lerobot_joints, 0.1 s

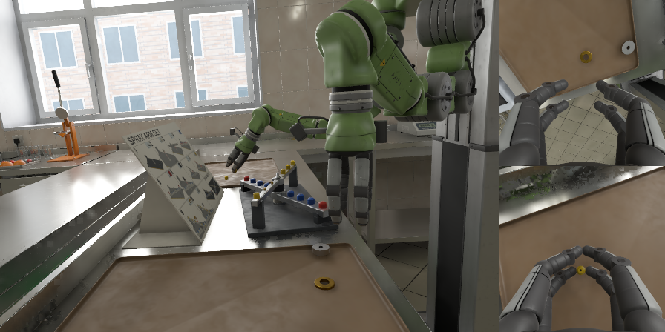R joints 11 0 40 67 151 83 -105, 653 -336 53, 57 -21 -80, -34 -94 0, 0, tips 18 -5 147, 18 8 147, -18 13 147, -18 -17 147. L joints 46 -2 79 38 114 155 136, 401 528 148, 0 0 -100, -37 -93 0, 41, tips 19 28 146, 18 -29 146, -18 -29 146, -18 29 146. Torso joints 736. Base. Camera 537 1016 327, 3 -98 -20, -100 -2 -7
{"right_j1.pos": 11.4, "right_j2.pos": -0.5, "right_j3.pos": 40.4, "right_j4.pos": 67.3, "right_j5.pos": 150.6, "right_j6.pos": 83.1, "right_j7.pos": -105.1, "right_grip.pos": 0, "right_thumb_x.pos": 18.4, "right_thumb_y.pos": -5.4, "right_thumb_z.pos": 147.0, "right_index_x.pos": 18.4, "right_index_y.pos": 8.2, "right_index_z.pos": 147.2, "right_middle_x.pos": -18.4, "right_middle_y.pos": 12.6, "right_middle_z.pos": 146.9, "right_ring_x.pos": -18.4, "right_ring_y.pos": -17.0, "right_ring_z.pos": 146.7, "left_j1.pos": 46.1, "left_j2.pos": -1.6, "left_j3.pos": 78.8, "left_j4.pos": 38.2, "left_j5.pos": 114.3, "left_j6.pos": 154.7, "left_j7.pos": 136.1, "left_grip.pos": 33, "left_thumb_x.pos": 18.7, "left_thumb_y.pos": 28.3, "left_thumb_z.pos": 146.2, "left_index_x.pos": 18.4, "left_index_y.pos": -28.9, "left_index_z.pos": 146.3, "left_middle_x.pos": -18.4, "left_middle_y.pos": -28.9, "left_middle_z.pos": 146.0, "left_ring_x.pos": -18.4, "left_ring_y.pos": 28.6, "left_ring_z.pos": 146.3, "t1.pos": 735.7, "forward.pos": 0.0, "left.pos": 0.0, "turn_left.pos": 0.0}

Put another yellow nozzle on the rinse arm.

{"right_j1.pos": 7.9, "right_j2.pos": -4.1, "right_j3.pos": 45.6, "right_j4.pos": 71.5, "right_j5.pos": 145.4, "right_j6.pos": 91.2, "right_j7.pos": -105.5, "right_grip.pos": 0, "right_thumb_x.pos": 18.4, "right_thumb_y.pos": -1.2, "right_thumb_z.pos": 145.0, "right_index_x.pos": 18.4, "right_index_y.pos": 3.4, "right_index_z.pos": 144.1, "right_middle_x.pos": -18.4, "right_middle_y.pos": 6.6, "right_middle_z.pos": 144.9, "right_ring_x.pos": -18.4, "right_ring_y.pos": -11.1, "right_ring_z.pos": 144.8, "left_j1.pos": 46.2, "left_j2.pos": -1.6, "left_j3.pos": 78.8, "left_j4.pos": 38.2, "left_j5.pos": 114.3, "left_j6.pos": 154.7, "left_j7.pos": 136.0, "left_grip.pos": 33, "left_thumb_x.pos": 18.7, "left_thumb_y.pos": 28.8, "left_thumb_z.pos": 146.2, "left_index_x.pos": 18.4, "left_index_y.pos": -29.0, "left_index_z.pos": 146.2, "left_middle_x.pos": -18.4, "left_middle_y.pos": -29.1, "left_middle_z.pos": 146.0, "left_ring_x.pos": -18.4, "left_ring_y.pos": 28.3, "left_ring_z.pos": 146.2, "t1.pos": 735.7, "forward.pos": 0.0, "left.pos": 0.2, "turn_left.pos": 0.0}
